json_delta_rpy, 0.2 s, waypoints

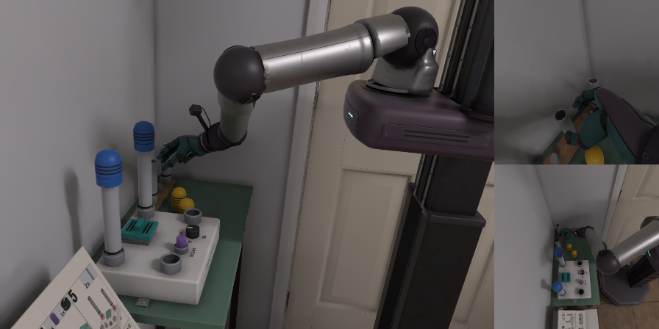R 608 -180 135, 69 29 -66, 39 -92 0, 49, tips 15 15 124, 24 79 125, 7 79 125, -10 40 66, -21 39 59. Base. Camera 295 868 584, 7 -92 -38, -99 -10 8

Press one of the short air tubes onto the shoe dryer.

{"arm": {"position": {"x": 28.3, "y": 10.6, "z": -13.7}, "rotation": {"roll": -0.3, "pitch": 0.0, "yaw": -0.2}, "thumb": {"thumb_x": -0.1, "thumb_y": 0.2, "thumb_z": 0.0}, "index": {"index_x": 0.0, "index_y": -0.1, "index_z": 0.2}, "middle": {"middle_x": 0.0, "middle_y": -0.1, "middle_z": 0.0}, "ring": {"ring_x": 0.0, "ring_y": 0.0, "ring_z": 0.1}, "little": {"little_x": 0.3, "little_y": 0.1, "little_z": -0.5}}, "base": {"forward": 0.1, "left": 0.2, "turn_left": 0.0}}
